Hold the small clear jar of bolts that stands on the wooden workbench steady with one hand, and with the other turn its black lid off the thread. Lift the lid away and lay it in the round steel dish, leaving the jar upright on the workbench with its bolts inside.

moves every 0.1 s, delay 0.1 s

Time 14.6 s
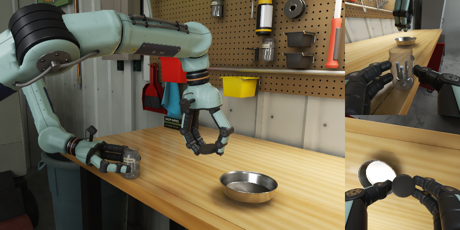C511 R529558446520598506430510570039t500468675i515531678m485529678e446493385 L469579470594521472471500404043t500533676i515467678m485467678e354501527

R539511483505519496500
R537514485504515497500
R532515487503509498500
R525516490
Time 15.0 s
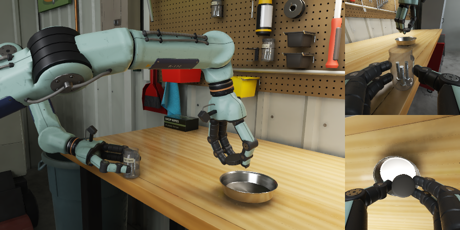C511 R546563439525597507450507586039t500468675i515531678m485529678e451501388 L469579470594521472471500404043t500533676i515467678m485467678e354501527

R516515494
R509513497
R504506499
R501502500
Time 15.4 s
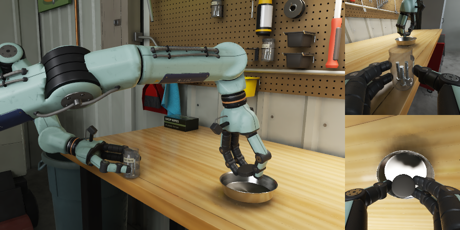C511 R552569437526596507451507587039t500468675i515531678m485529678e454509392 L469579470594521472471500404043t500533676i515467678m485467678e354501527

hold
hold
R500504500 Lt500476492i500519495m500519495
R500509501 Lt500492498i500507499m500507499
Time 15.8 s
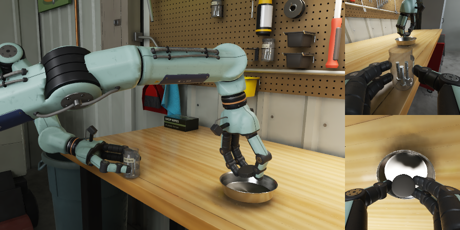C511 R552570437526596507451507587039t500468675i515531678m485529678e454509392 L469579470594521472471500404043t500533676i515467678m485467678e354501527

R500512502 Lt500501500i500500501m500499500
R501512502 Li500499500
R500511500e504507497
R500510500 Lt500500499i500499499m500499500
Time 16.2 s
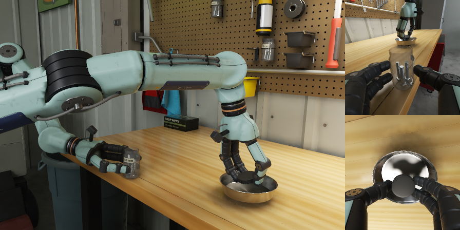C511 R552575437526596507451507587039t500468675i515531678m485529678e455511392 L469579470594521472471500404047t500535676i515465679m485465678e354501527

R500508500 Lt500502500i500498500m500498500
R500505501 Lt500507500i500493500m500493500
R500503500 Lt500511501i500490500m500490500
Lt500512501i500489500m500489500
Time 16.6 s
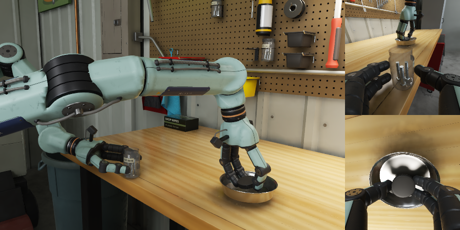C511 R552578438526596507451507587039t500468675i515531678m485529678e456513390 L469579470594521472471500404055t500539676i515461678m485461678e354501527

Lt500511500i500489500m500489500
Rt500529490m500478493 Lt500509500i500491500m500491500
hold
hold
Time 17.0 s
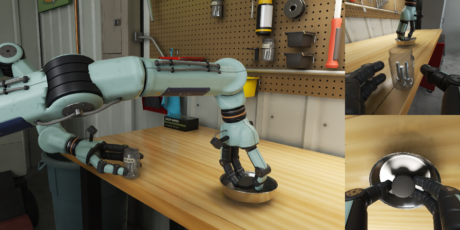C511 R552578437526596507451507587039t500468676i515531678m485529678e456513390 L469579470594521472471500404081t500552677i515449678m485449678e354501527

Rt500522493i500480494m500483495
Rt500508498i500493499m500494499
Rt500500499i500501500m500501500
Rt500500499
Rt500500499i500501500m500501500
Ri500501500
Rt500498500i500503500m500503500
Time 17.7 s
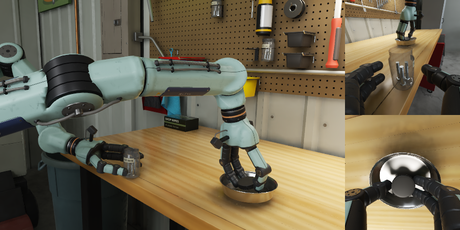C511 R552578437526596507451507587043t500466675i515533678m485531678e456513390 L469579470594521472471500404084t500554677i515447678m485448678e354501527

Rt500494501i500507500m500508500
Rt500492501i500508500m500509500
Rt500495501i500507500m500505500
Rt500499501i500505500
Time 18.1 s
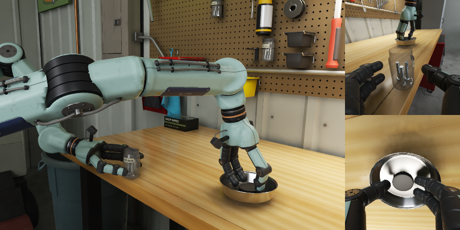C511 R552578437526596507451507587054t500461676i515537678m485538678e456513390 L469579470594521472471500404084t500554677i515447678m485448678e354501527

Rt500501500i500504500
R500499500 L499500501
R500494500i500502500 L494498502
R499488500i500499500 L488496504e493492503
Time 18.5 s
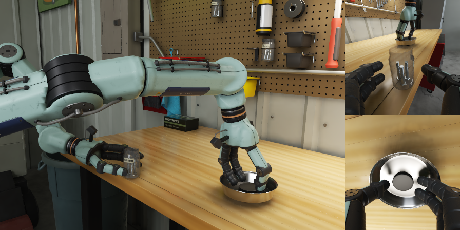C511 R552578437526596507451507587058t500460677i515542678m485539678e456513390 L469579470594521472471500404084t500554677i515447678m485448678e354501527

R498479500i500497500 L480494506e488488506
R498473500 L475492508e483487509
R498471500 L473490508e480486510
R498471500 L473489508e479485509
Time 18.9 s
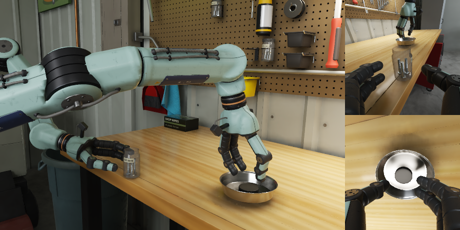C511 R552570437526596507451507587057t500460676i515540678m485539678e454510392 L461577473594521472471500404084t500554677i515447678m485448678e349497530

R497471499i500499500 L474487508e479484508
R496471498 L474487508e478484507
R494471498 L475485507e477483506
R493473499 L477484507e476483504
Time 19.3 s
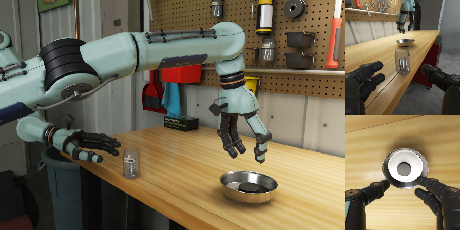C511 R550556437526596507451507587057t500460676i515539678m485539678e453506395 L448571476594521472471500404084t500554677i515447678m485448678e340490533

R494478499 L482486506e480485502
R495484499 L487490504
R497492499 L493494502
hold
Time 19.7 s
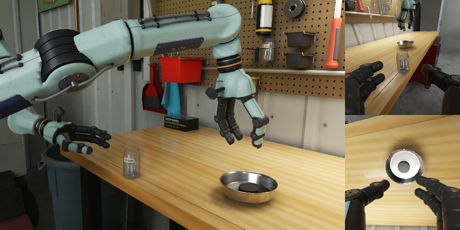C511 R548548436526596507451507587057t500460676i515539678m485539678e451502396 L442566478594521472471500404084t500554677i515447678m485448678e331484534

hold
hold
hold
L500500500
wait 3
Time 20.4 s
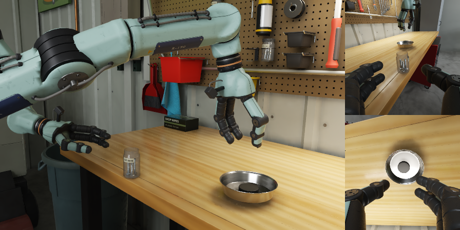C511 R548547436526596507451507587057t500460676i515539678m485539678e450501396 L441565479594521472471500404084t500554677i515447678m485448678e331483534

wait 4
R500499500
hold
hold
hold
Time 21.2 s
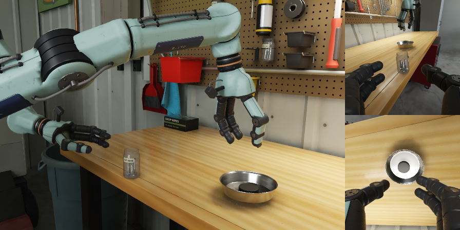C511 R548547436526596507451507587057t500460676i515539678m485539678e450501396 L441565479594521472471500404084t500554677i515447678m485448678e331483534

done
